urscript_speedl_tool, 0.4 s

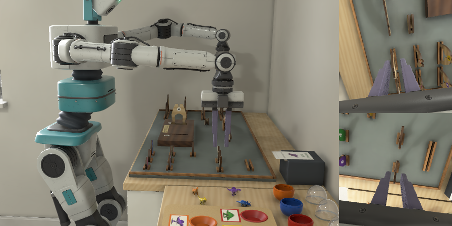R 167 361 1265, 0 100 -1, 100 0 -7, 24. L 259 294 2007, 0 100 0, -100 0 7, 25. Base. Camera 466, 0 20 98, 100 -1 0

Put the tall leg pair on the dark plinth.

speedl(in_tool([0.000, 0.000, 0.000, 0.00, 0.00, 0.00]), a=5) # right
rq_move(206) # right
speedl(in_tool([-0.073, -0.021, 0.070, 0.00, 0.00, 0.00]), a=5) # left
rq_move(206) # left
set_base([0.000, 0.000, 0.000])
